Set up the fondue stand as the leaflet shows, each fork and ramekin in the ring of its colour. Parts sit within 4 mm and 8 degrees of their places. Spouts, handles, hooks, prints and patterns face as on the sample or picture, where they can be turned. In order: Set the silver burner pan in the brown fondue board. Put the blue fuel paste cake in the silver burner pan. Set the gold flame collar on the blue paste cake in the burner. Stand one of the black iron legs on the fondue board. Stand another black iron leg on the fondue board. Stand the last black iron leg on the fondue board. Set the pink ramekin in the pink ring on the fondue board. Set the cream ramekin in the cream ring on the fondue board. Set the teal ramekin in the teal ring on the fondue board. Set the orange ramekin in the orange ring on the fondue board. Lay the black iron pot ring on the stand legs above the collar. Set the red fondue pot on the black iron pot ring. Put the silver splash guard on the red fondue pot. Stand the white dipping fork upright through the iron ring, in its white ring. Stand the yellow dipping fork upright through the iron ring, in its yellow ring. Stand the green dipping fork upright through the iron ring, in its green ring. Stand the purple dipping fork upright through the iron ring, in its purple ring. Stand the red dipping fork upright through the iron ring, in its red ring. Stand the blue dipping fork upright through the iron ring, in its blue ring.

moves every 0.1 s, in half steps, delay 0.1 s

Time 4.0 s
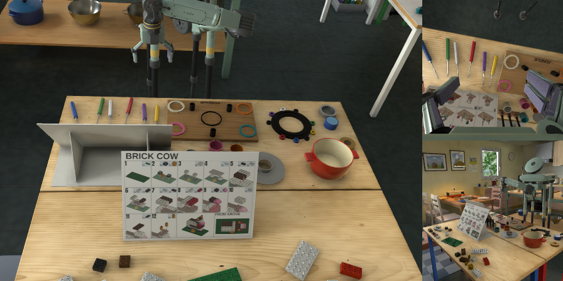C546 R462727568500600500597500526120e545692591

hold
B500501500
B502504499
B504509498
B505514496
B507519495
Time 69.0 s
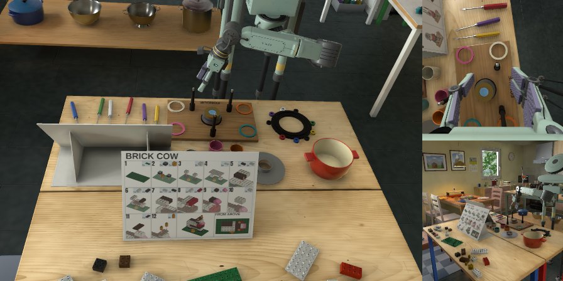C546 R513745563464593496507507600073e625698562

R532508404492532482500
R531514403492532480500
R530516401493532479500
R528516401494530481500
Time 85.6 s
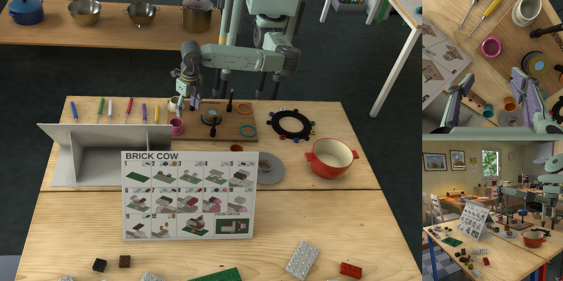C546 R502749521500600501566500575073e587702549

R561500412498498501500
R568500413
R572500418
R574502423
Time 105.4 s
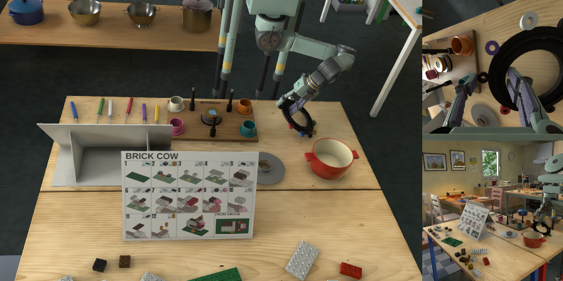C546 R602763558449586506586551501059e671742629

R537458495505498533500
R537460495504500531500
R535462496503500529500
R533462495502500525500
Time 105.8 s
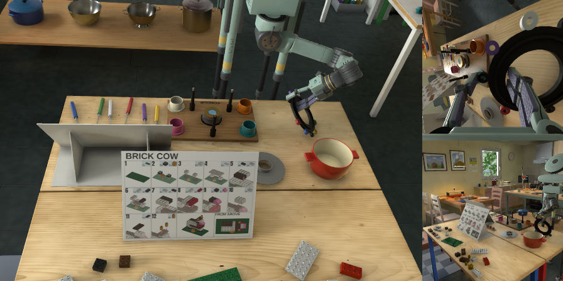C546 R611754557428569509570572504059e670749632

R529462497502500521500
R527466497502500516500
R517466499502502510500
R506456500500502504500
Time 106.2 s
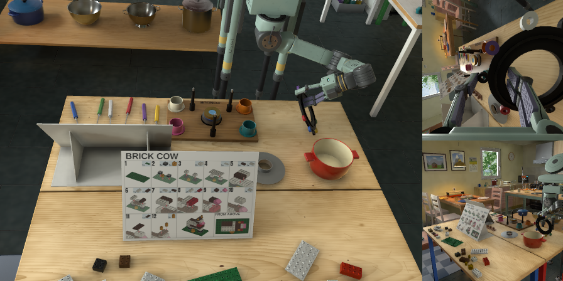C546 R616748556420559510560580505059e670751632

R489440500499504503500e508464482
R474428500497508503500e508460477
R455430501495510504500e505464470
R437440500495510504500e502474469
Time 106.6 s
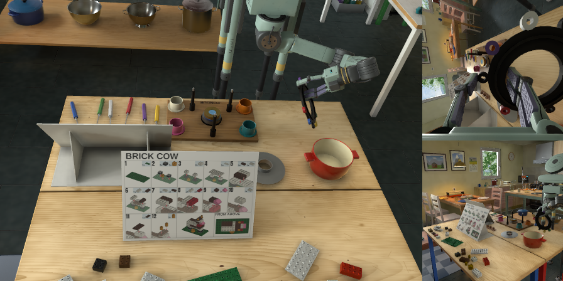C546 R612736556418556513557582501059e671746628

R425456501495510504500e499482466
R418468502495510504500e496486460
R414472501495510504500e495490461
R412476502496510502500e494484455
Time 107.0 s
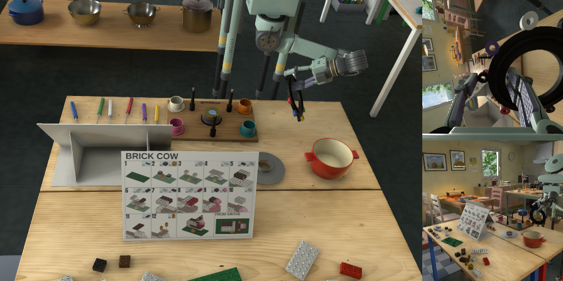C546 R594727557417553518553584494059e670742618

R412476502496510502500e493480451
R414478501496510502500e488480446
R413474500494510502500e485476443
R415476499494510500500e486474445
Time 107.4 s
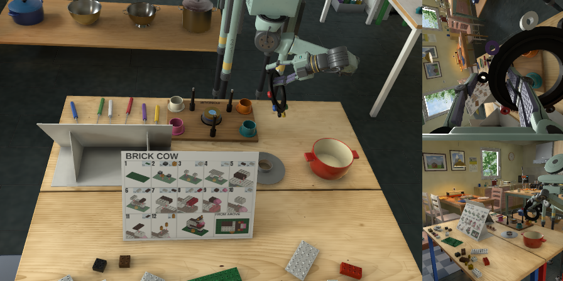C546 R578723557418553522551585488059e669739610

R413478500494510500500e482474440
R413476500494510500500e475470435
R414474501493510499500e474464437
R414476501493510499500
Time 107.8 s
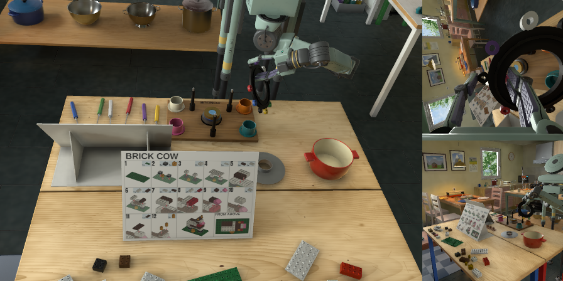C546 R560719557419553526549585481059e664734598

R413476500493508499500
R413476500493508499500e458456435
R411482500495510498500e454452437
R415492499495510498500
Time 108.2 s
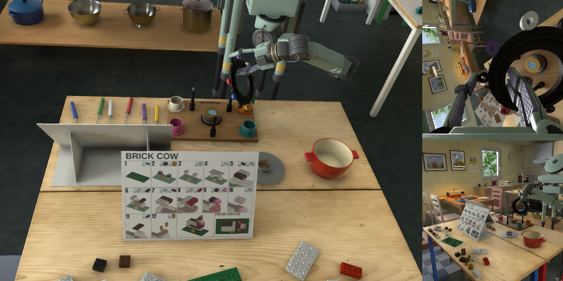C546 R541715558422555530548583473059e656726584

R426512499492508497500
R443538498492506497500
R463552500494506496500
R484552498495504498500e492514492
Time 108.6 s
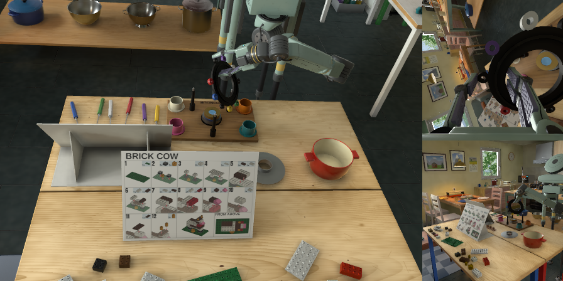C546 R526719558424557532547582467059e648722573

R497536497497502497500
hold
hold
R502496499497500499500
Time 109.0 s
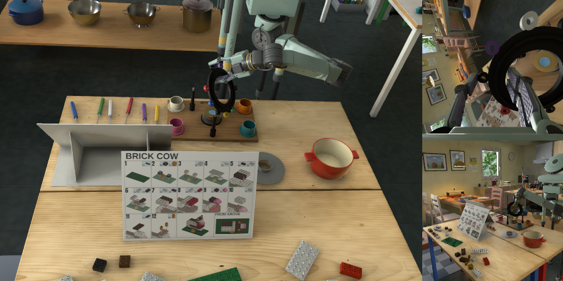C546 R525726558425558533547581465059e647726572

R503498501497500499500
hold
R502496499
R499498498
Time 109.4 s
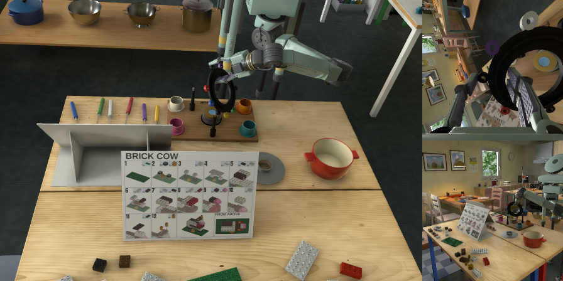C546 R525726558425558533547581465059e647725572

R496506500498500496500
R492510501498500494500
R488510503496500491500
R483508507493500488500
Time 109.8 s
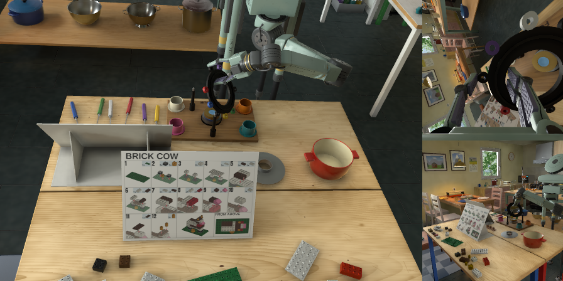C546 R524728558427560533549580465059e646725572

R479510511490500482500
R477512512488500477500
R476516510486498471500
R474518511485500469500
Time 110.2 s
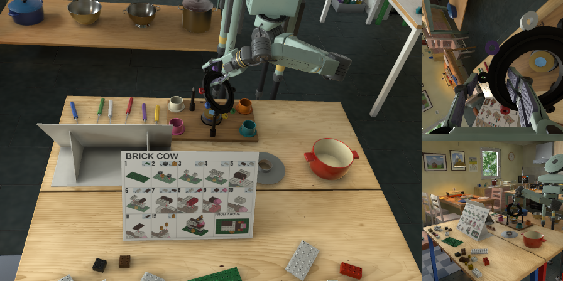C546 R519731560435571528559570460059e642717569

R475522513484500468500
R477522512486500467500e446420486
R480526510486500467500e441432483
R482526508484500468500e439454478
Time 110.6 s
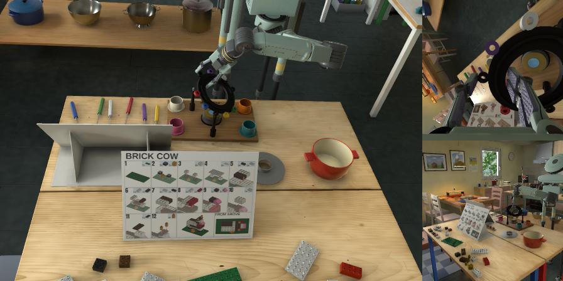C546 R513738562455587520574549454059e629698564

R483528507485500469500e435474473
R485526506486500471500e436486472
R489528505486500471500e436492472
R491528504487500473500e441502473
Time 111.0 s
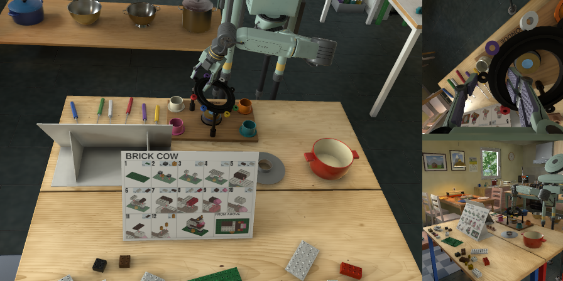C546 R510744563471595513581531451059e619696560

R493526503490500476500e448500479
R495518504492500482500e460492488
R499508503e480488498
Re494490502
